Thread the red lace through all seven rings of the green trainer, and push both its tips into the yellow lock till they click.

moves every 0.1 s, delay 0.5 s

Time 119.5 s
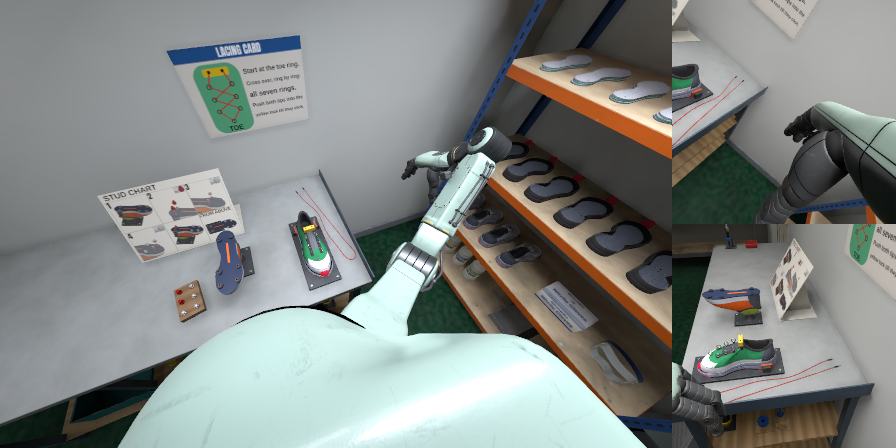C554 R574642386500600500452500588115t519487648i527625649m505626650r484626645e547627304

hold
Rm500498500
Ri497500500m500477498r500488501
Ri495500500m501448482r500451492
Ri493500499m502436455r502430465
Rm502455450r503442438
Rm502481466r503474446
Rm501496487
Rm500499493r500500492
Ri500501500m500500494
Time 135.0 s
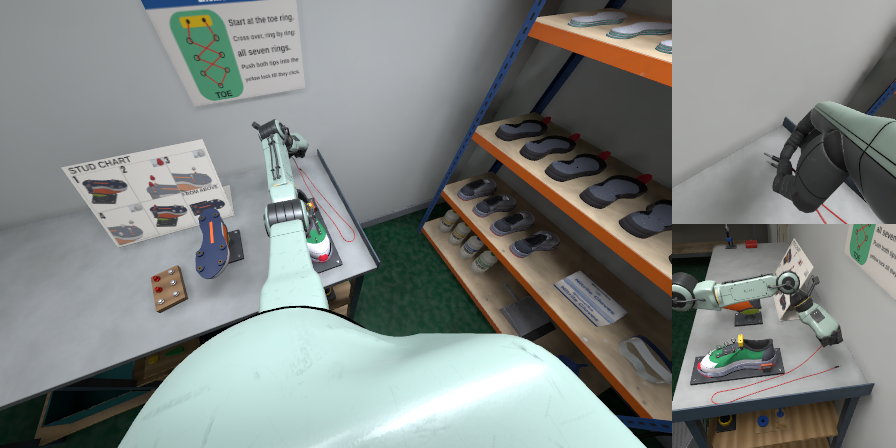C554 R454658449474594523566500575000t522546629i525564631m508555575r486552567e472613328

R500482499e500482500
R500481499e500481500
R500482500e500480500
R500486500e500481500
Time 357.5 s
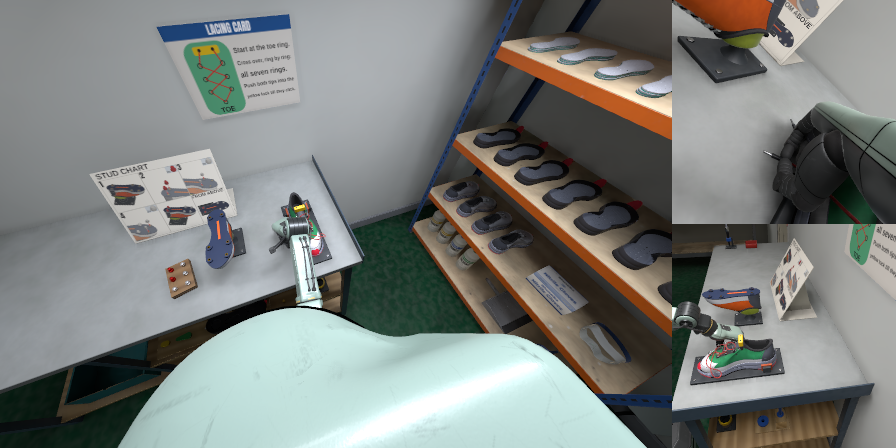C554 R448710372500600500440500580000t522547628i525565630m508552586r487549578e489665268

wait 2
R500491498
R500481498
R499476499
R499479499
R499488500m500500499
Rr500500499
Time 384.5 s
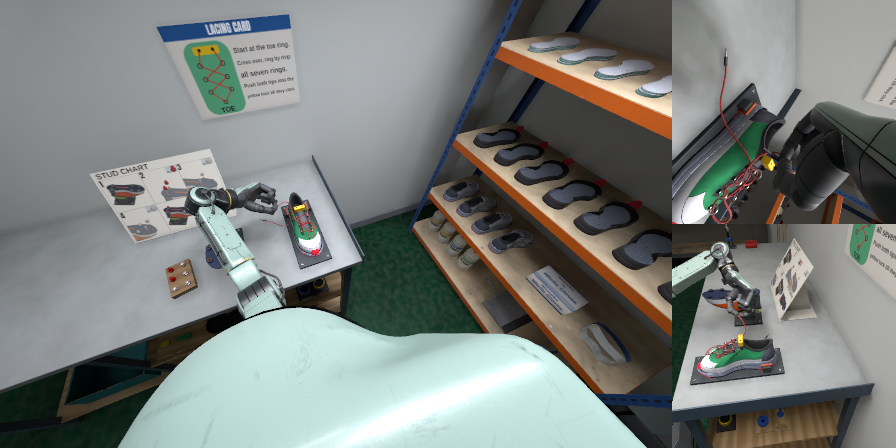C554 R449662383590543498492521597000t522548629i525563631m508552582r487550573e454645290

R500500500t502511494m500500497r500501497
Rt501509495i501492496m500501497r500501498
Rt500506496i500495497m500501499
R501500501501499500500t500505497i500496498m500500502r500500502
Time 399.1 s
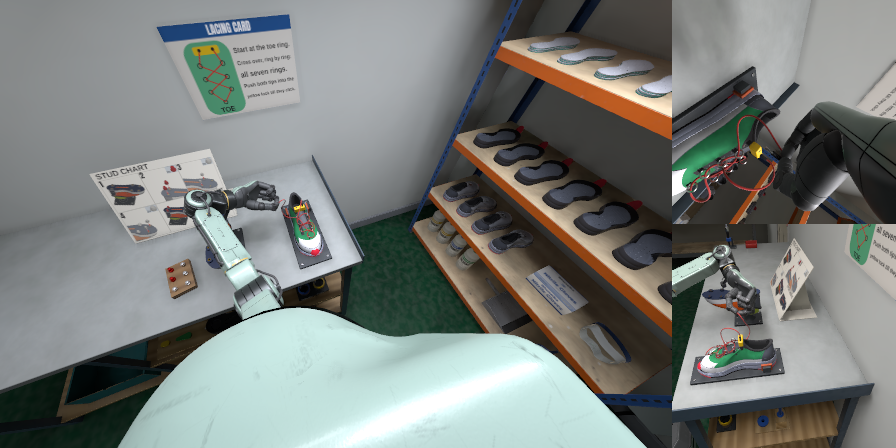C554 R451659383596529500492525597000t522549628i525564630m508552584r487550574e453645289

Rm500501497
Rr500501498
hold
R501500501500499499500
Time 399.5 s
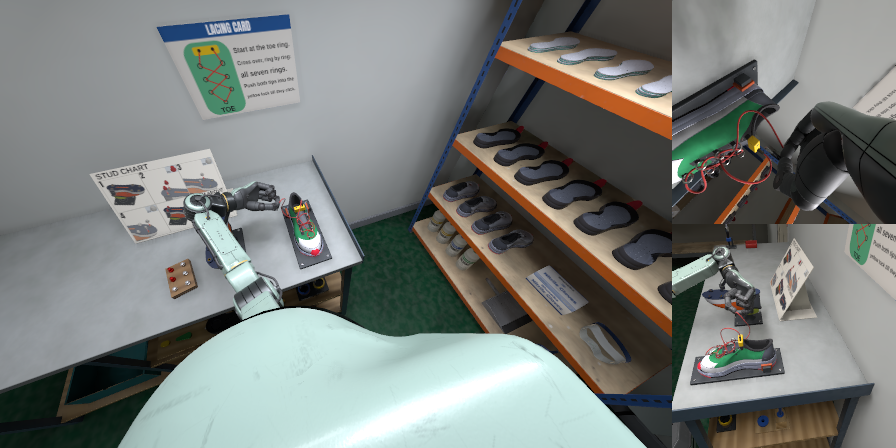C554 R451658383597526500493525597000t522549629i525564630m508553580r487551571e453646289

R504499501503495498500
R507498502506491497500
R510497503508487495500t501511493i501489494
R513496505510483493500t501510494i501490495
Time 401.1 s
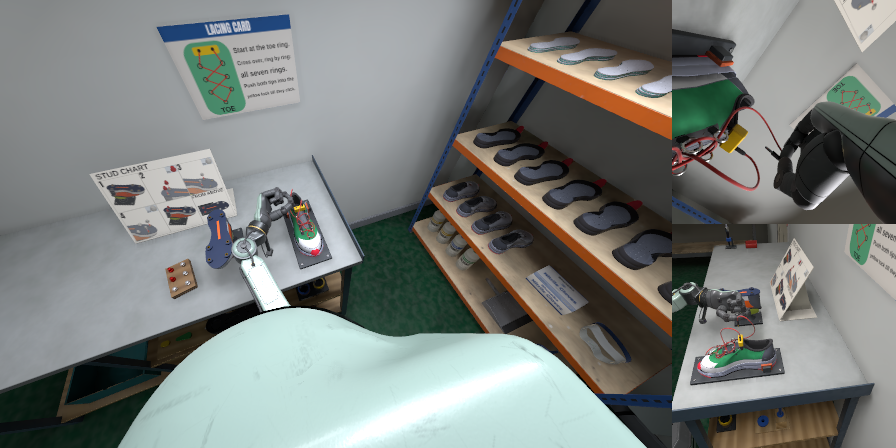C554 R462657390578489561439499579000t522549629i525564631m508554576r487551568e483667258

Rt500504497m500499503r500500503
Rm500499503r500500503
hold
Rm500500502
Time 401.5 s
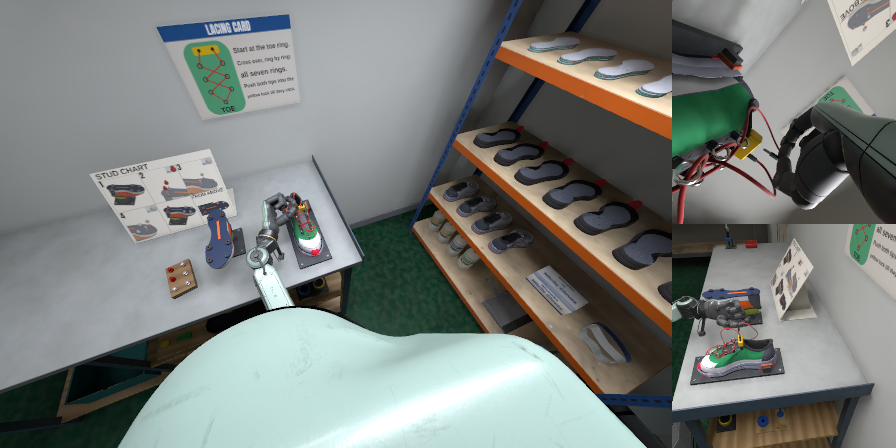C554 R463662390574484566433498574000t523549629i527563631m508554578r487550570e485667256

Rr500499501
R500501500
R500503500
R500504500
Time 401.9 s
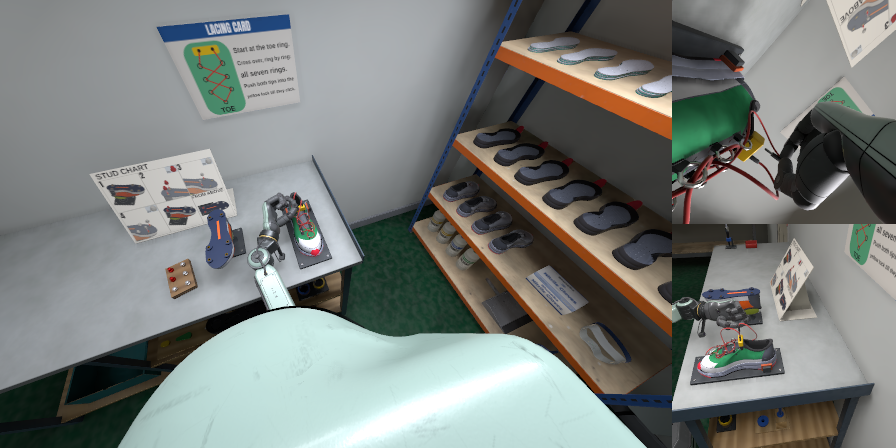C554 R463662390573484566433497574000t521549629i525564631m508552582r487550573e485667256

R500505500
R500505500
R500504500
R500505500
R500500501
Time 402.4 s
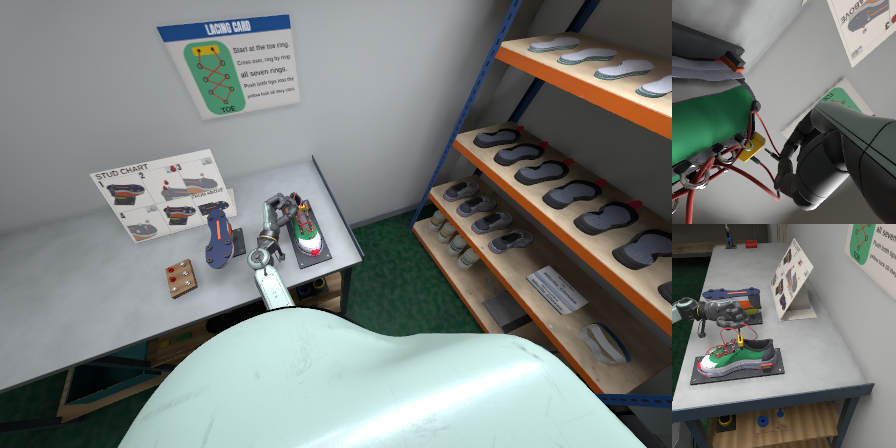C554 R463663390573484566433498574000t521549629i525564631m508552583r487549574e485667256

Rt502506497i501495497m500500501r500500501
hold
R500500499t502507497i501494497
Rt502507496m500500499r500500499
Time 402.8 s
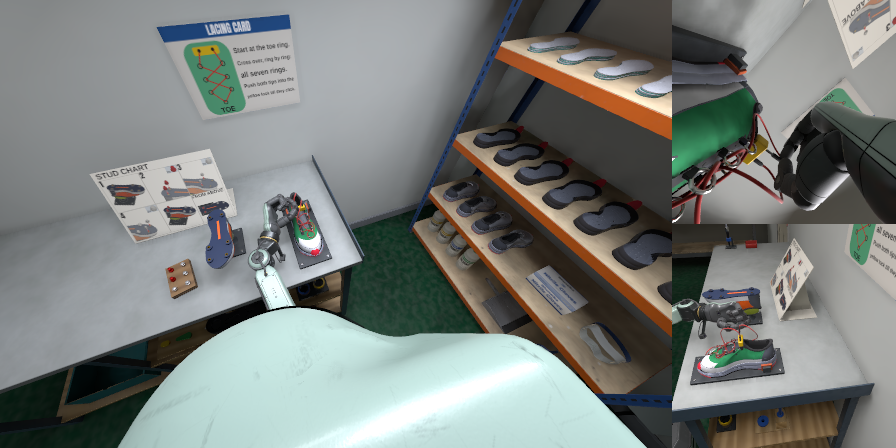C554 R463664391573484566433497574000t521548629i525564631m508552583r487549574e485667256

Rt502508496i501493496
Rr500501498
R500499500t502509495m500501498r500501498
R500498500t503510495i502492495m500500497r500501497
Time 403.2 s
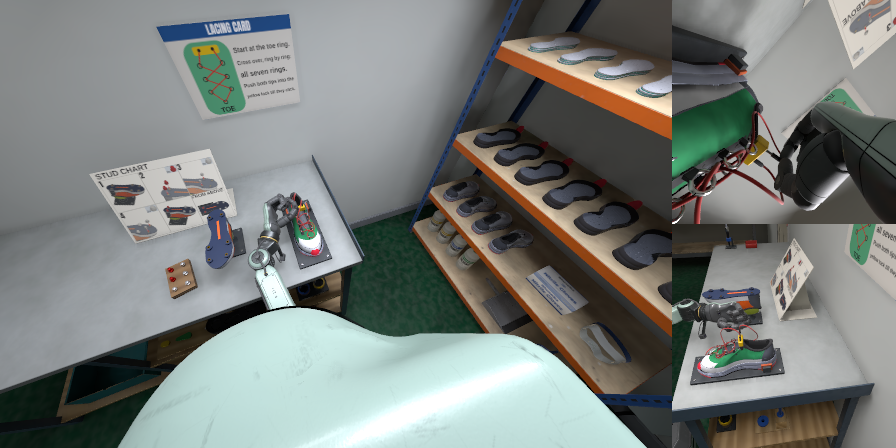C554 R463664390573484566433498574000t521549629i525563631m508552584r487549575e485667256

R500498499t503510494i502491494m500500497r500501497
R499499499t503511494m500500497r500501497
R499501499t502510495i501491495m500501497
R500503500t502507496i501494497
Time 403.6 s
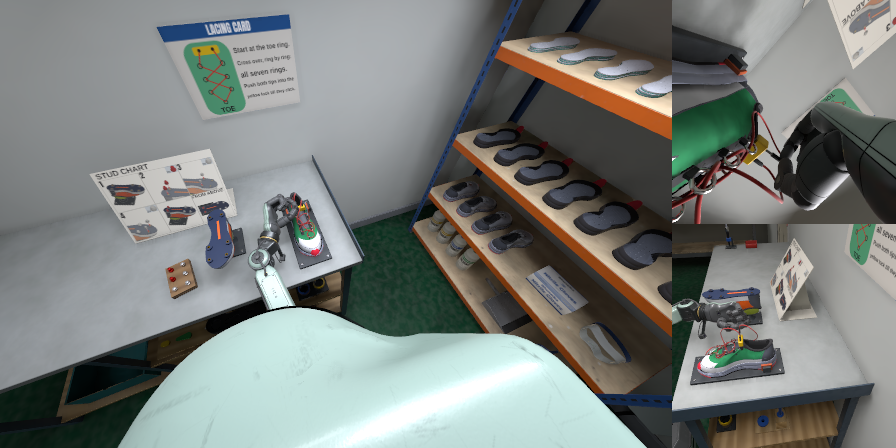C554 R463664390573484566433498574000t521549629i525563631m508552583r487550573e485667256

R500504500t502505497i501496498m500500501r500499501
R500504500t502506497i501495497m500500503r500499503
R500506500m500500504
R500507500t502507496i501494496
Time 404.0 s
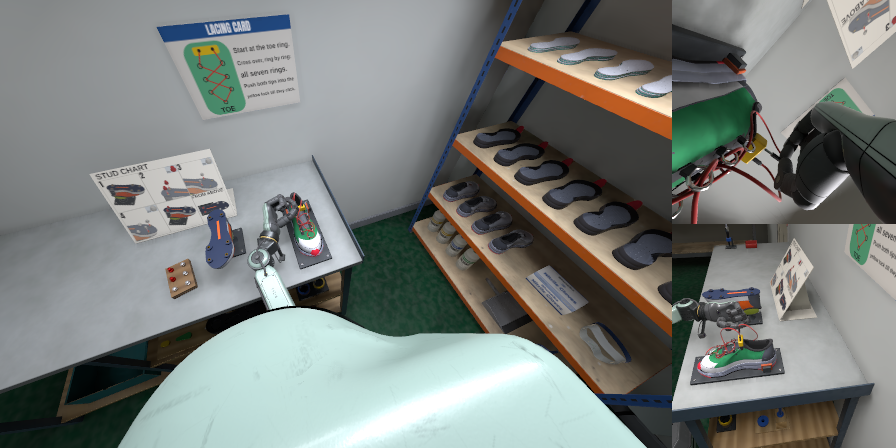C554 R463663390573484566433498574000t521549629i525563631m509553579r487551570e485667256

R500500501500500500500t502506497i501495497r500500501
Rt503505497m500499502r500499502
R500501500m499499503r500499503
hold
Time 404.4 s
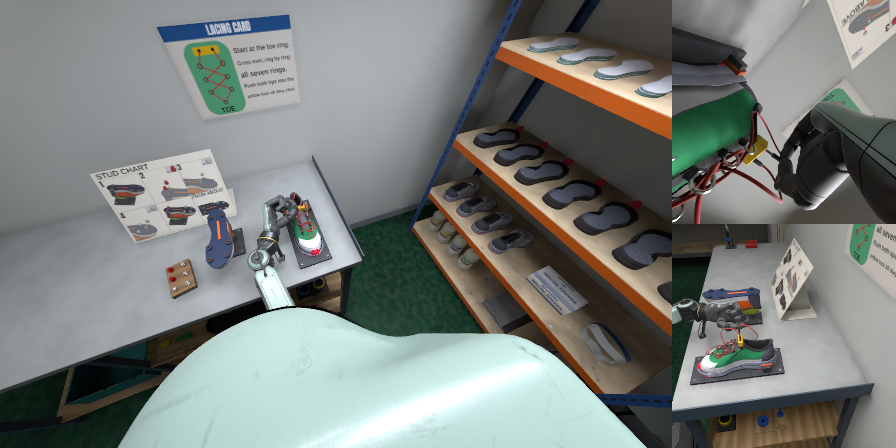C554 R463664390573484566433497574000t521549630i525564631m509553580r487550571e485667256

hold
hold
R500499500
R500497500m500500501
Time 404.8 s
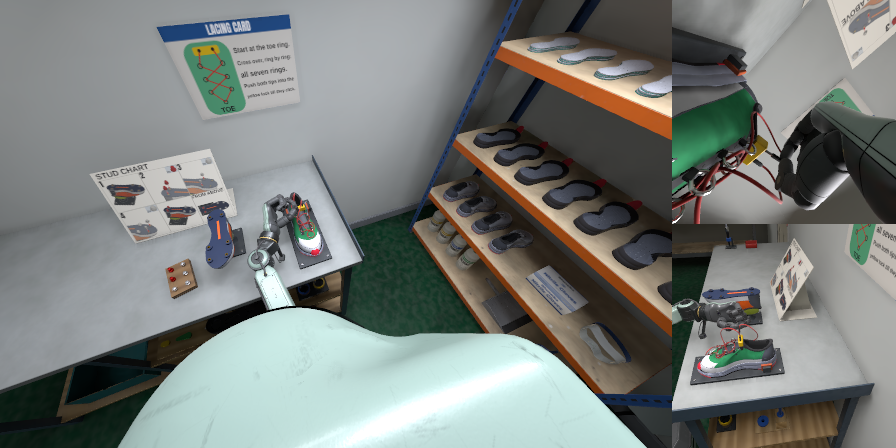C554 R463664390573484566433497574000t520549630i525564631m509552583r487549573e485667256

R500496501r500500501
R501495501
R501497502m500501500r500500499
R501499502m500501499
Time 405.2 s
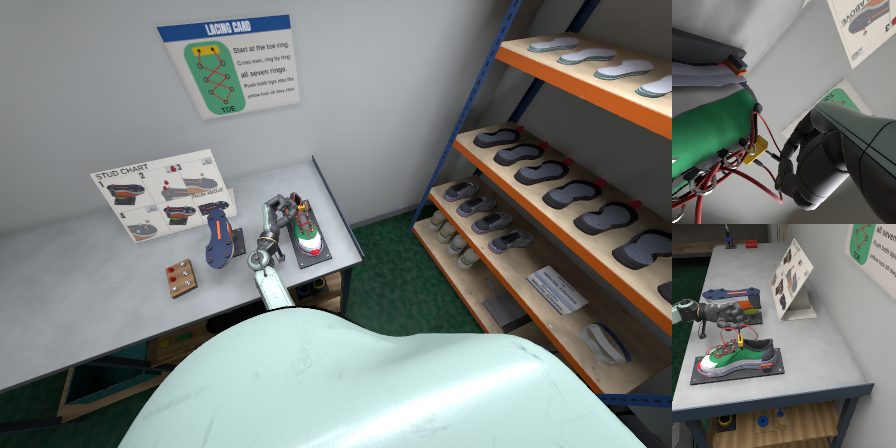C554 R463664390573484566433497574000t520549630i525564631m508552584r487549575e485667256

hold
hold
hold
R500501500501500502500
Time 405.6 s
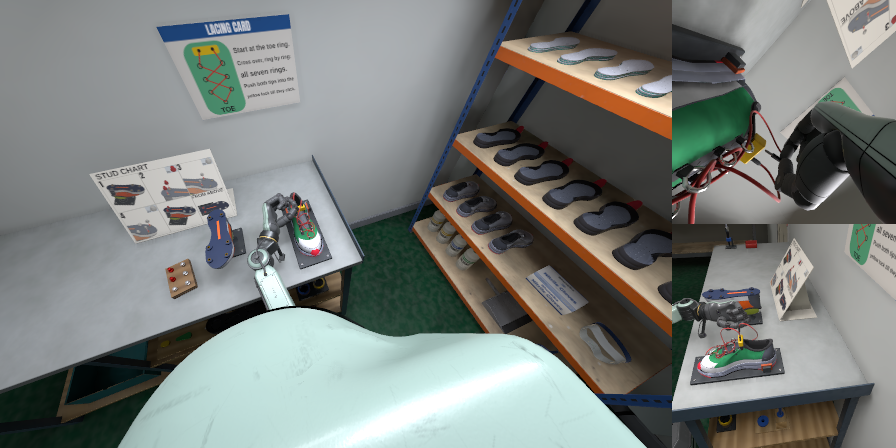C554 R463662390573484566433497574000t520549630i525564631m508552585r487549576e485667256

R500502500502500504500
R501502500503500504500
R501502499503500504500
hold
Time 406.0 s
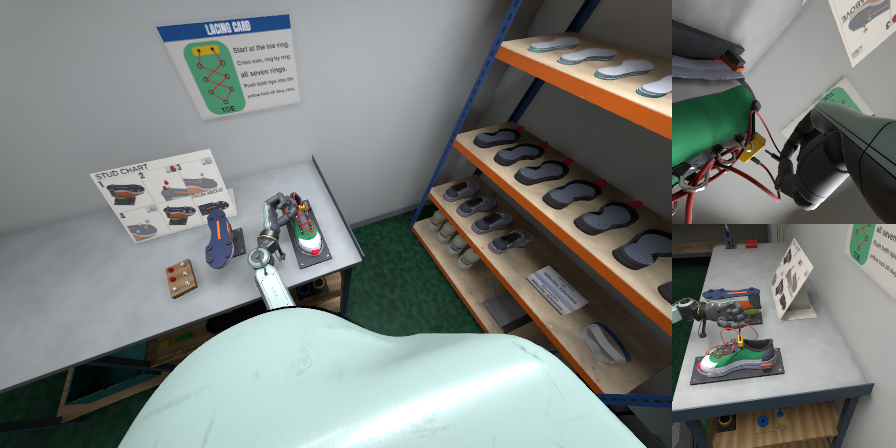C554 R463662391573484566433497574000t520549630i525564631m508553584r487549574e485667256

hold
hold
R500501500
R500503500
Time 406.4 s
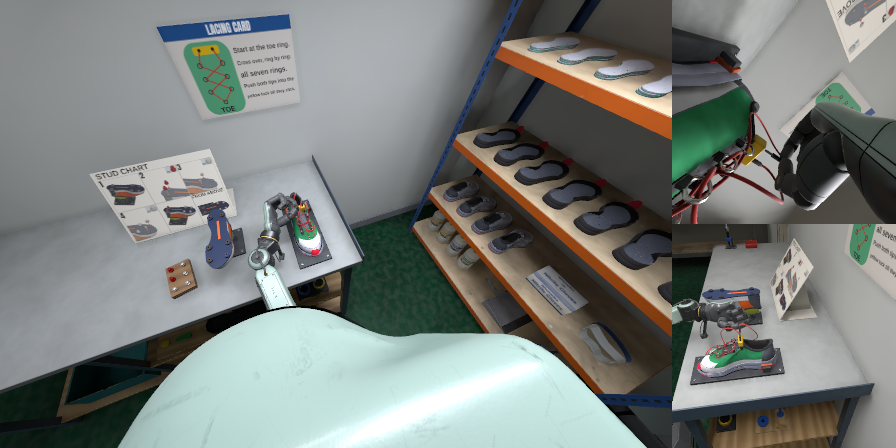C554 R463663391574486566433490574000t520549630i525564631m508553584r487549574e485667256

R500504500
R500504500
R500504500
R500505500
hold
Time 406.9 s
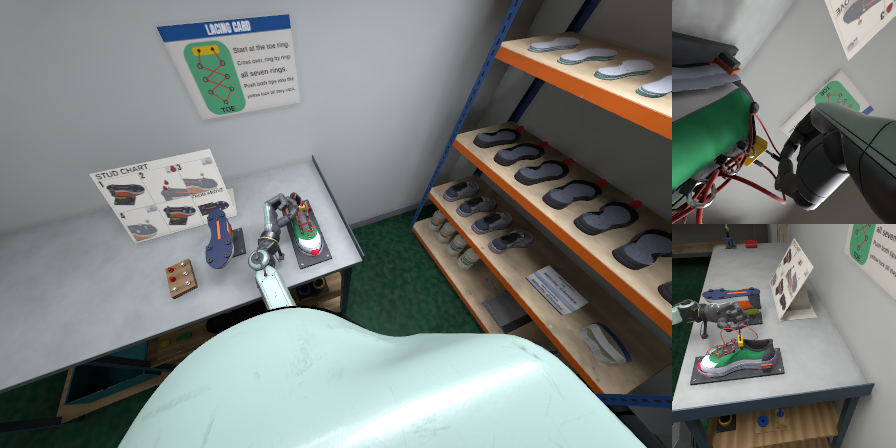C554 R463664390574486566433490574000t520549630i525564631m508553584r487549574e485667256

hold
hold
R500501500
hold
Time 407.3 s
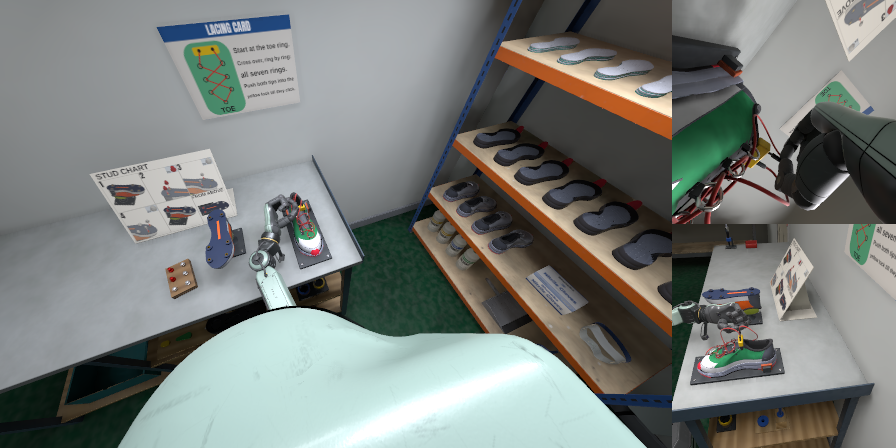C554 R463665391574485565433489574000t520549630i525564631m508553584r487549574e485667256

R500502500r500500501
R500503501m500500501
R500505501
R500506500
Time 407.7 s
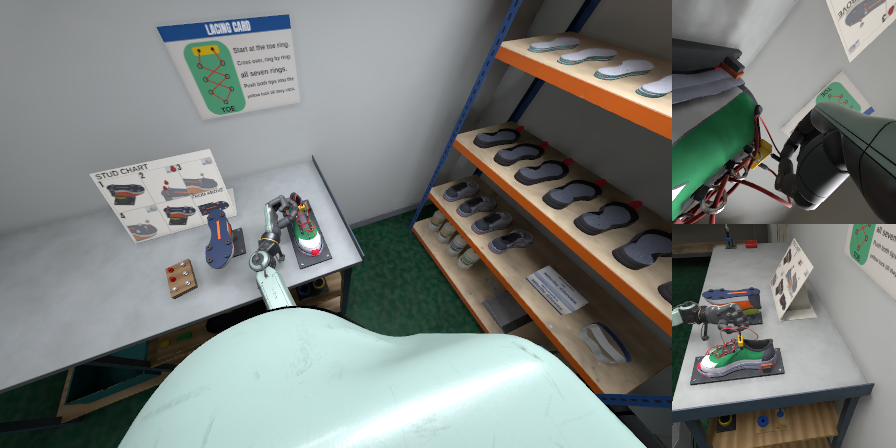C554 R463666391574486566433490574000t520549630i525564631m508553584r487549574e485667256

R500507500m500500501
R500508500
R500508500
R500509500
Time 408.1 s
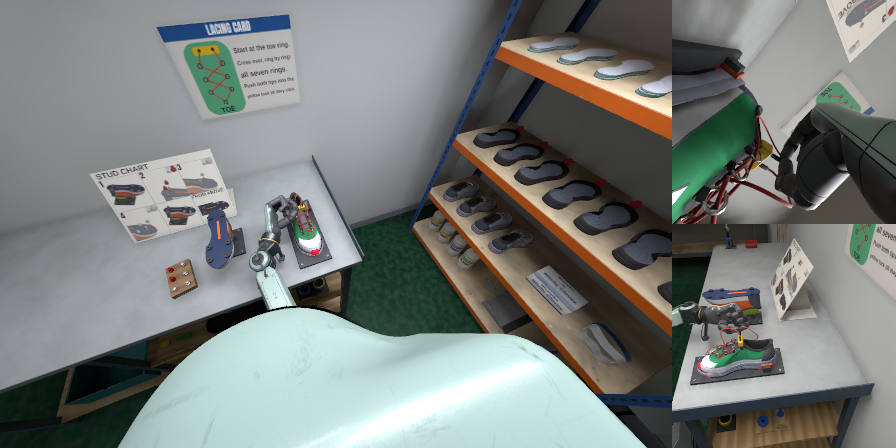C554 R463666391574485565433489574000t520549630i525564631m508553584r487549575e485667257

R500509500
R500508500
hold
R500507500
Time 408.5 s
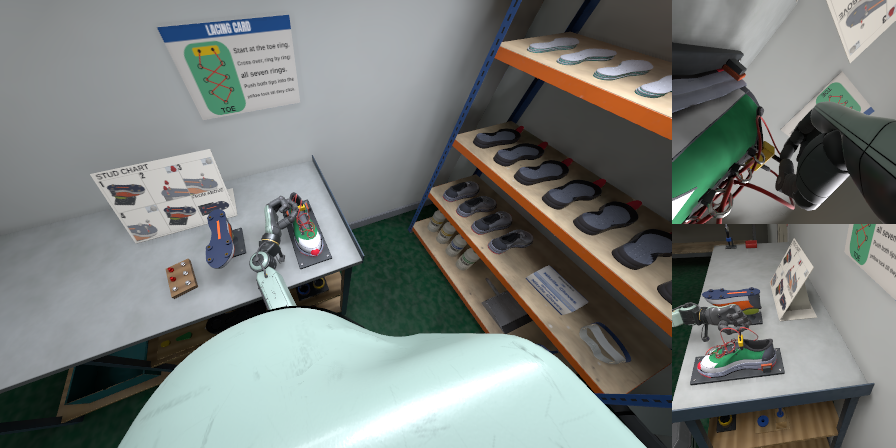C554 R463667391574485565433489573000t519548630i525564631m508552585r487549575e484667257

Rt505507496i501494497
hold
Rt505509495i501493496m500500499
R500504500
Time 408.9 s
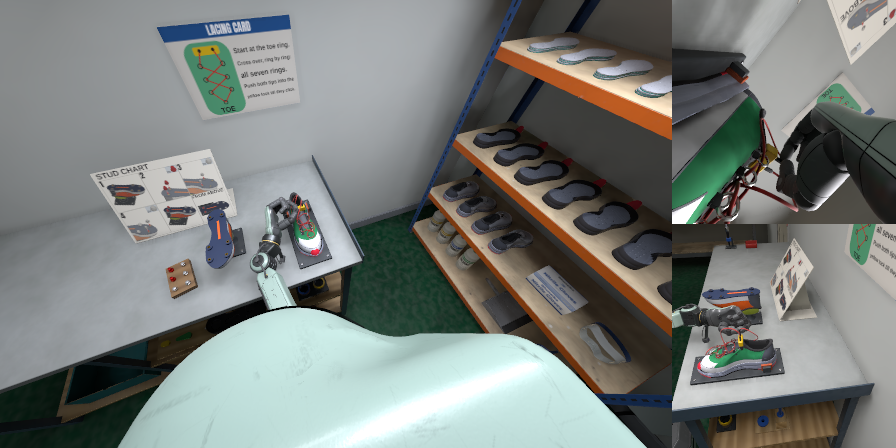C554 R463669391574485565433489573000t518548630i525564631m508552585r487549575e484667257

R500501500t506510494i502492495r500500499
R500499500
R500498500t506511494i502491495m500500499r500500498
R500497500
R500497500t504512493i501490494m500500498
Rt504513493i502489494m500500497r500501498
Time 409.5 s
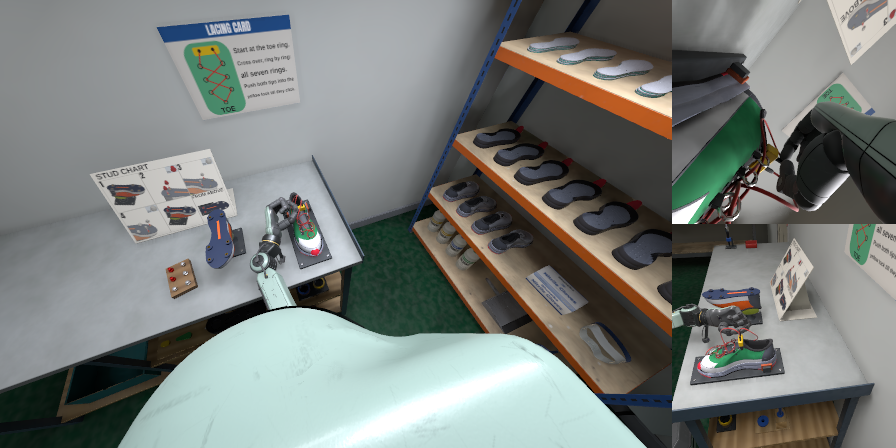C554 R463669391574486566433490574000t518548630i525564631m508552584r487549575e485667257

Ri502490494m500500496r500501497
Rm500500496r500501497
Rt503513492i497488493r500501497
Ri501487492m500501498
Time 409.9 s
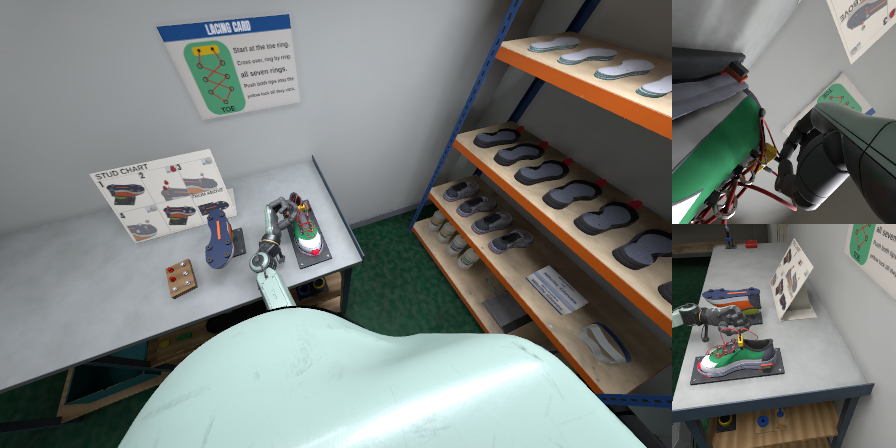C554 R463668390574486566433490574000t521548630i525564631m508553583r487549573e485667256

Rt505513492
Rt505515491i501486491m500501499r500501499
R500499500
R500498500t505511493i502490494m500500499
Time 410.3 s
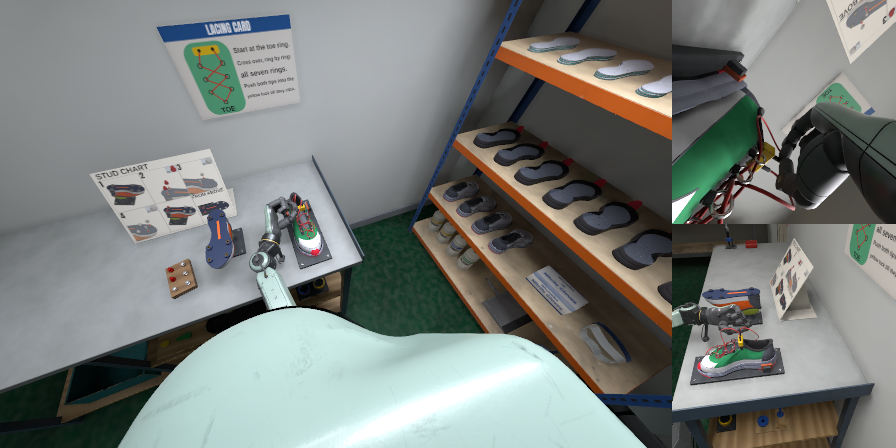C554 R463667390574486566433490574000t519550630i526563631m508553578r487550570e485667256

R500498500r500500499
R500497500m500500499
Rt503512493i499488493
Rt504514491i500487491
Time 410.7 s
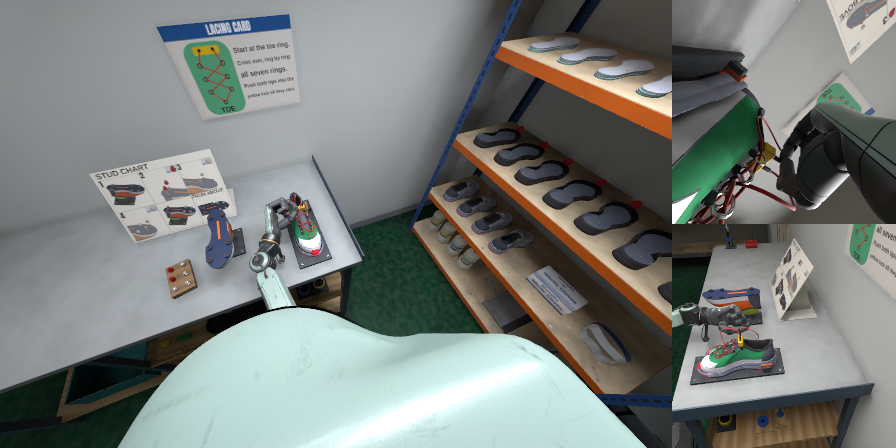C554 R463667390574486566433490574000t519550630i526563631m508554577r487552568e485667256

Rt504517490i500485490
Rt505519488i502483488
Ri504483489
Rr500500501
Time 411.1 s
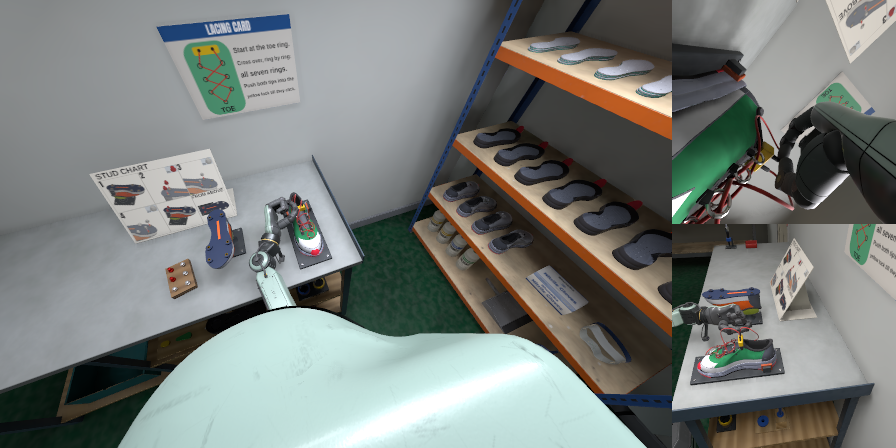C554 R463667390574486566433490574000t521550629i528563631m508554576r487552567e485667256

Rt507520487i504482488m500500501
Rt506517489i503485490m500500502r500499502
R500500500t505504496i501497495m500498504r500498505
R500501500t503490500i498511499m500501508r500497509
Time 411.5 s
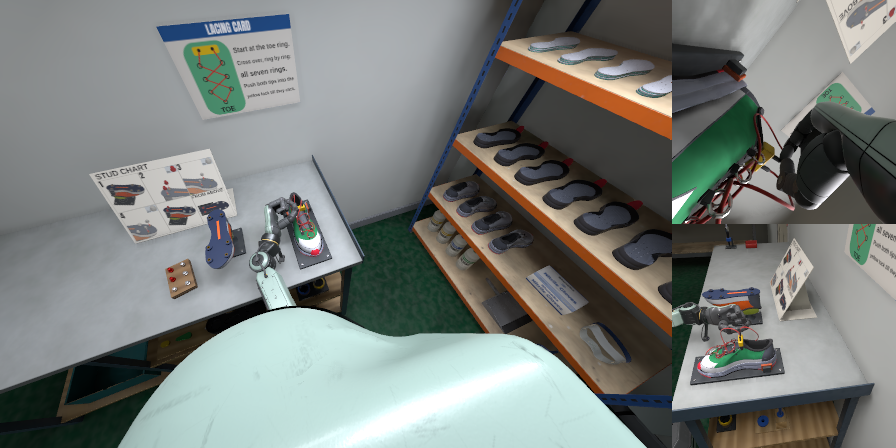C554 R463667390574486566433490574000t519550629i525563631m508554576r487552567e485667256

Rt502485500i498515500m500501509r500498510
R500501499499500500500t503484500i498516501m500500508
Rt502491500i499507501
R497501497t501498500m500499503
R492501492i500499500
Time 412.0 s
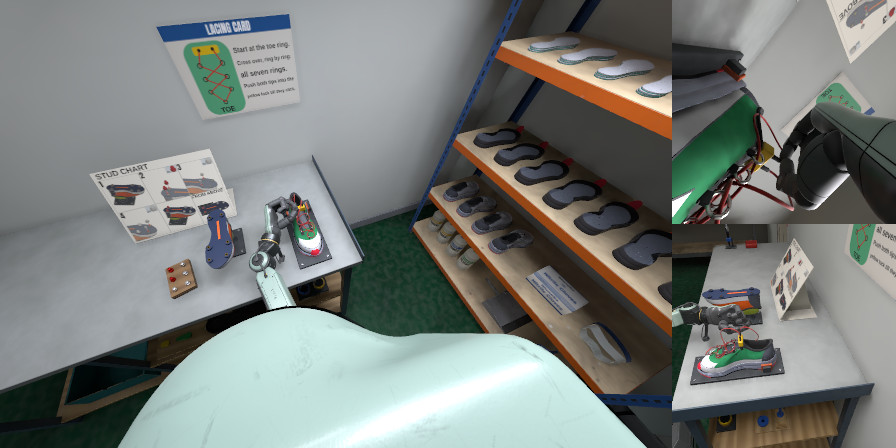C554 R463667391574485565433490574000t519548628i525565629m508553581r487549573e485667256

R487495488
R485485487
R486474486
R487465483
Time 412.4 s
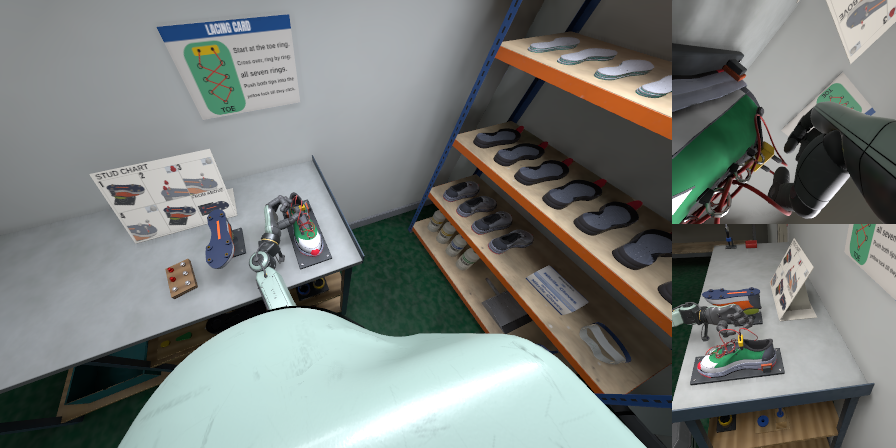C554 R462667390574486566433490574013t523534629i523579631m508553589r487548580e485667256

R487460481
R487459481
R488460482
R489463483
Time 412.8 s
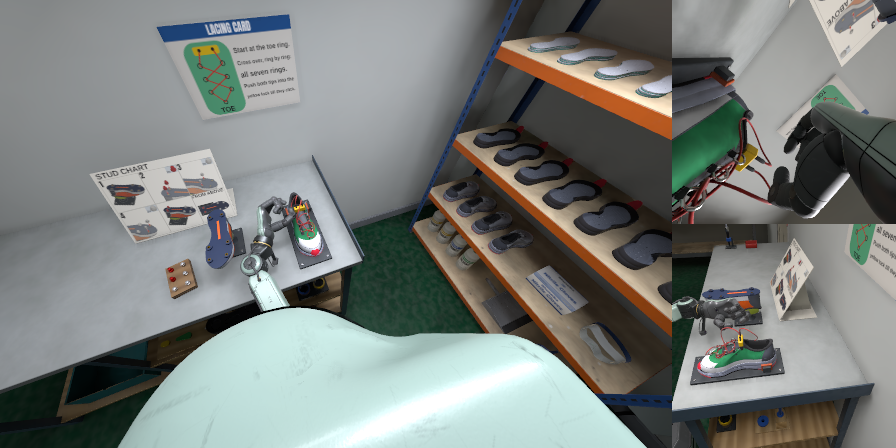C554 R457661385574486566433490574012t522534629i523578630m508552590r487548580e484668254

R490469486
R493477489
R496486494
R499494498
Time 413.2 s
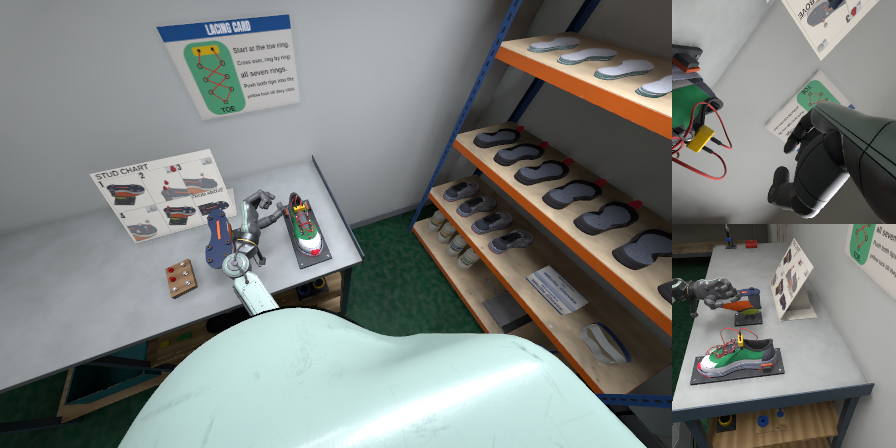C554 R451643376574486566433490573012t522534629i523578630m508552590r487548580e484668252

hold
hold
R503510504t500503500i500497500
R506520509t500504500i501495500
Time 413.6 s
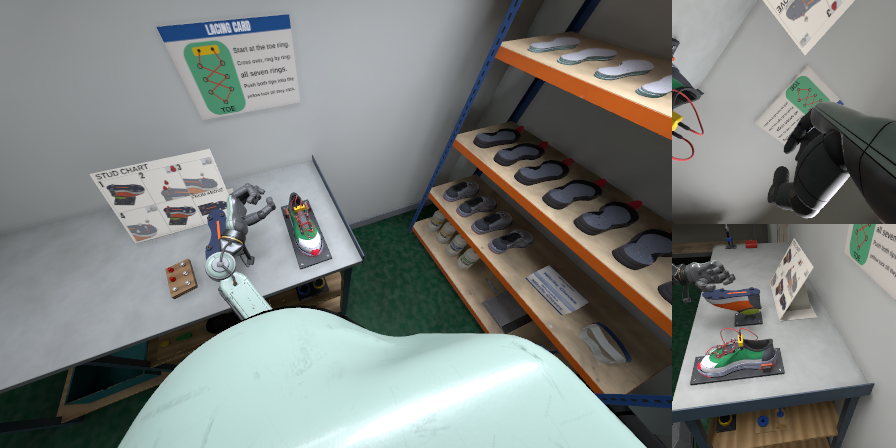C554 R448633371574486566433490574012t522534629i523578630m508552590r487548580e482667253

R509530514t500504500
R511537517
R511541518t500499499
R511541518t500503498i500495498m500500498r500500498
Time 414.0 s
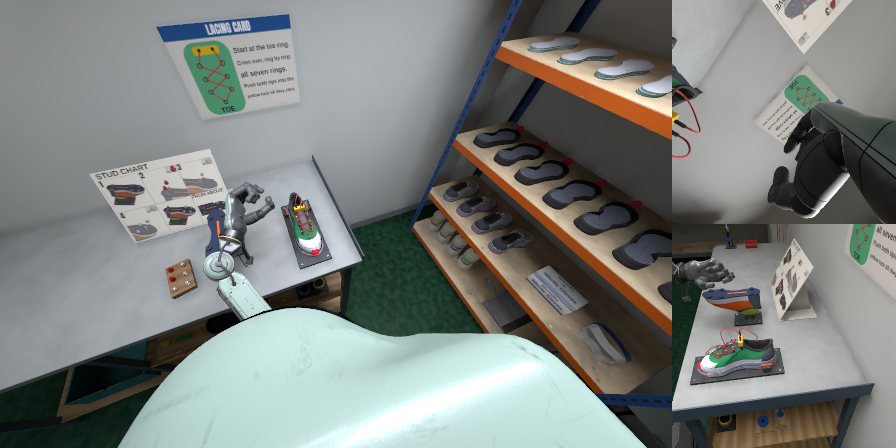C554 R448634372574486566433490574011t522535629i523578630m508552590r487548580e482667253

R512539517t500499500i499500500m499500500r499500500
R512536516t501500500i500499500m499500500r500500501
R511528513t500500501i500502501m500500501r500500501
R511520511
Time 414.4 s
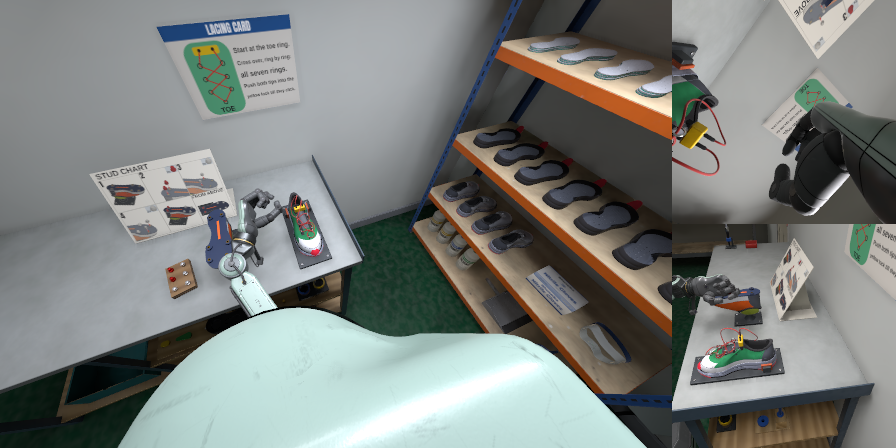C554 R452649379574486565433490574006t522538629i524573630m508552590r487548580e484668252

R511511509
R510503508
R508499507
R507499507
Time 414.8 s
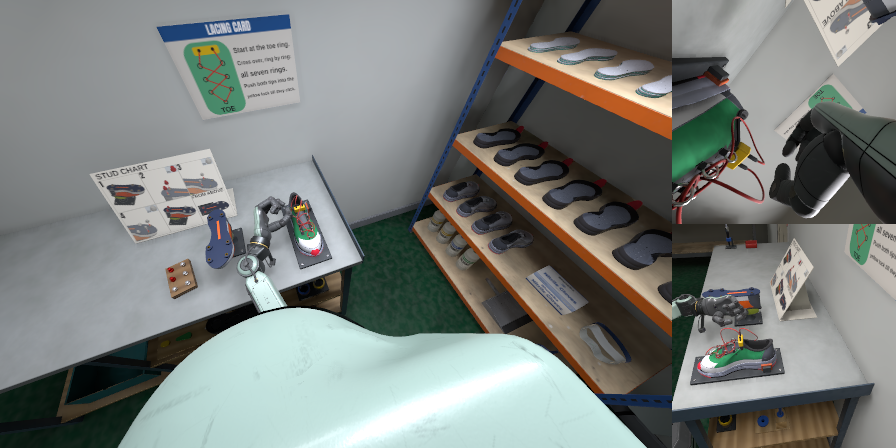C554 R458665386574485565433490574005t523539628i524572630m507552589r486548580e484667255

R504500504
hold
hold
hold
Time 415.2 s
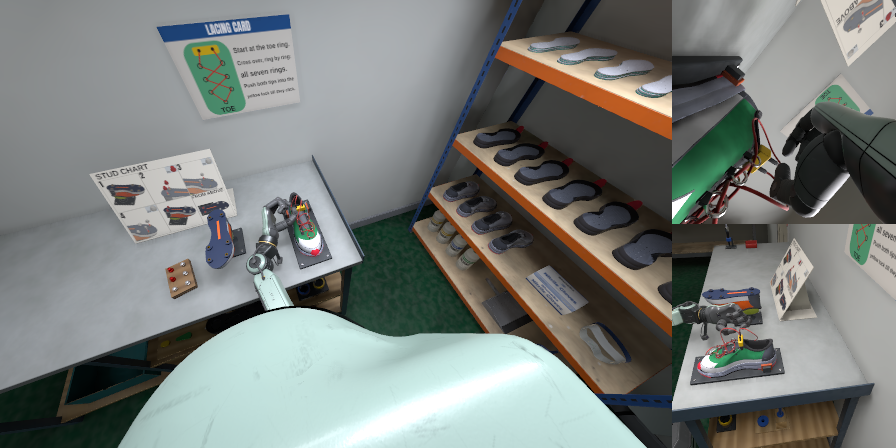C554 R462667390574486565433490574004t522539629i524573630m508552589r486548580e485667256

R500498500t500504500i500497500
R500497500t500505500i500495500
Rt500505500
Rt500504500i501495500
Ri501495500
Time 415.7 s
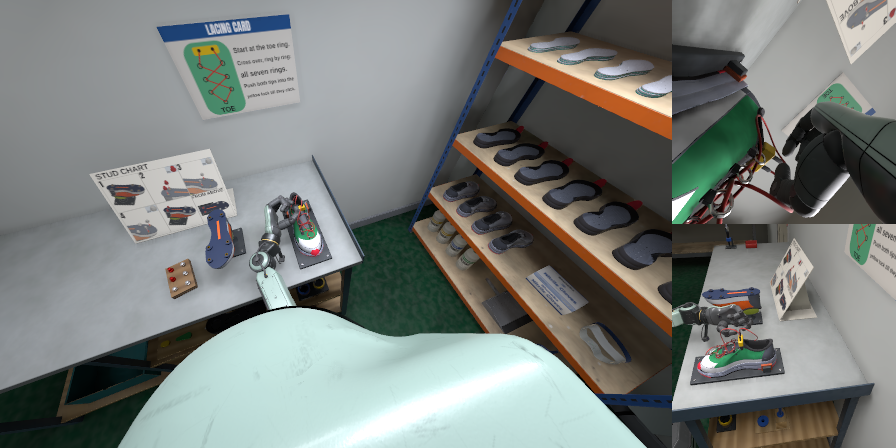C554 R463667391574486566433490574004t522539629i524573630m508552589r486548580e485667256

Rt500503500i501495500
Rt500499500i500499500
Rt500504497i500497497m500500499r500500499
Rt502513493i502489493m500500496r500500496
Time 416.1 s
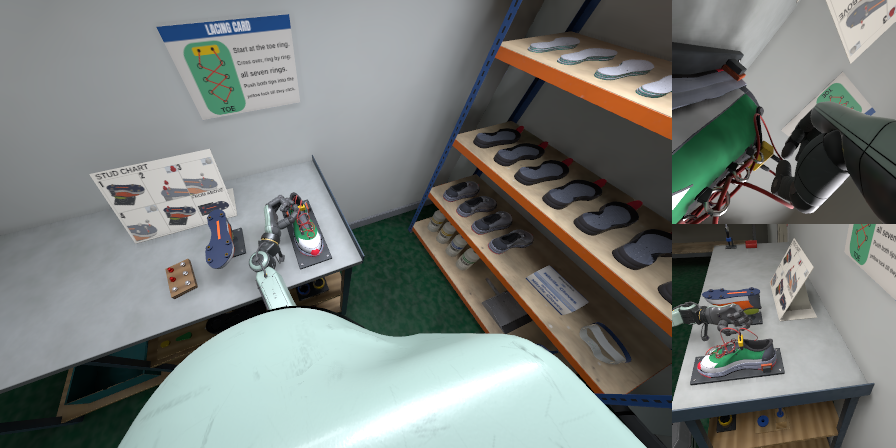C554 R463667390574486566433490574000t523545629i525568631m508552589r486548580e485667256

Rt503520489i504483489
Rt504521487i504482488m500500496r500500496
R499500500t504521487i504482488m500500496r500500497
R499499500i504481488m500500496r500500497
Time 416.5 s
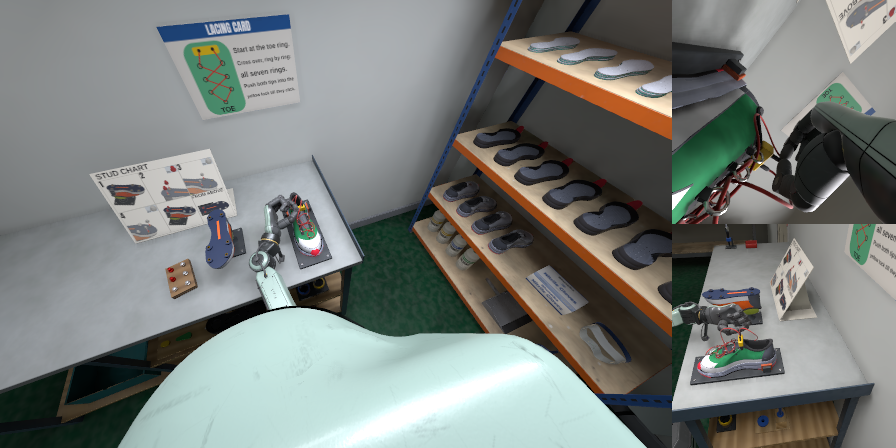C554 R463667390574486566433490574000t522546629i525564630m508552589r486548580e485667256

R500498500i504481487m500500496r500501497
R500497500t504522486m500500496r500501497
Ri504481486m500500496r500501497
Rm500500497r500501497
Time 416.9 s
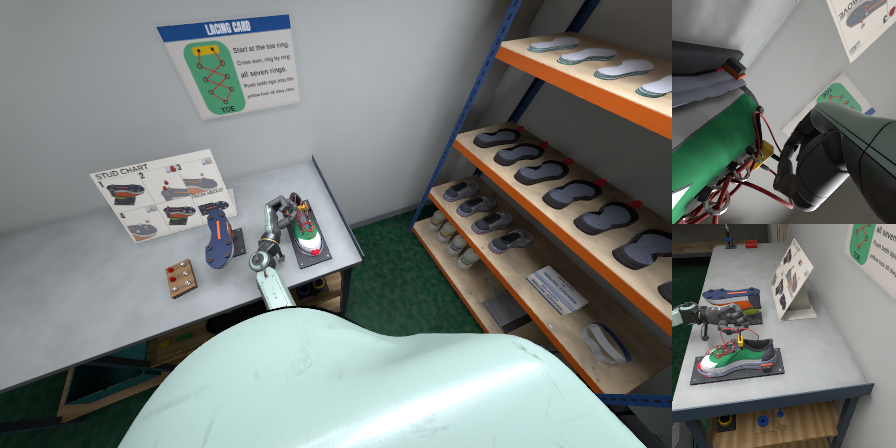C554 R463666391574486566433490574000t522548629i525562630m508553584r486548575e485667256

Rt504522485m500501497r500501497
Rr500501498
Rm500501499r500501499
Rr500501499
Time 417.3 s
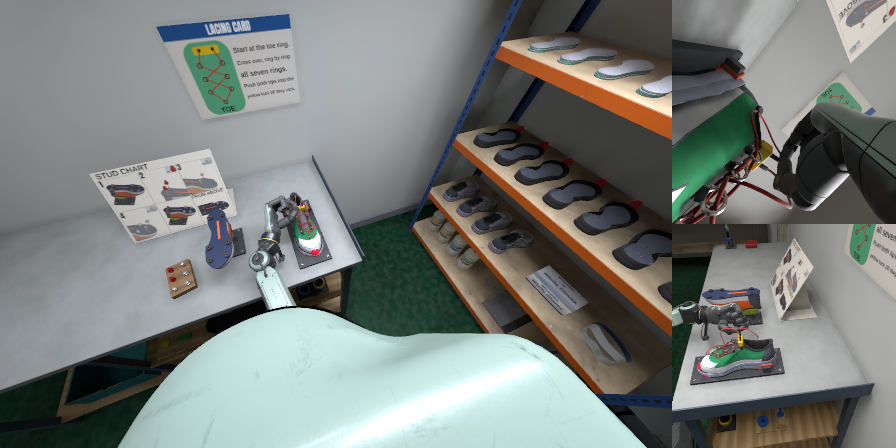C554 R463666391574486566433490574000t522549629i526561630m508553579r486550571e485667256

hold
R500500499
R500502499
R500504500
R500506500
R500508500
R500509500
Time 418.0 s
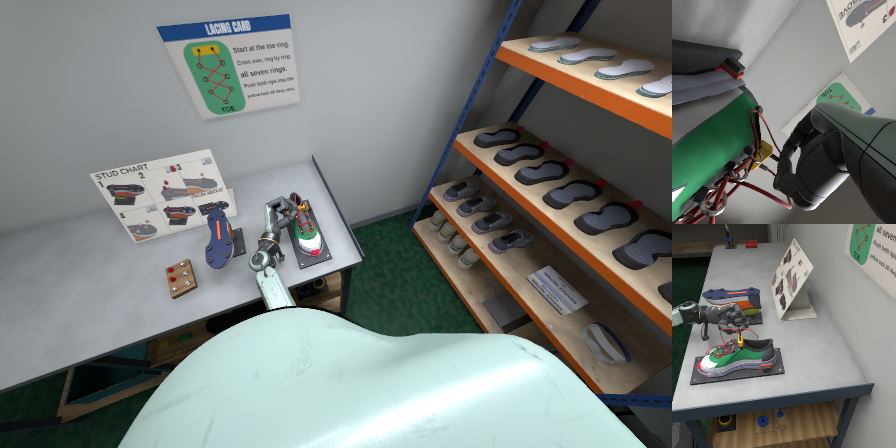C554 R463666391574486566433490574000t522549629i526561630m508554576r486552567e485667256

R500510499
R500511499
R500511500498500500500t504522485
R500501501499500500500i505480485
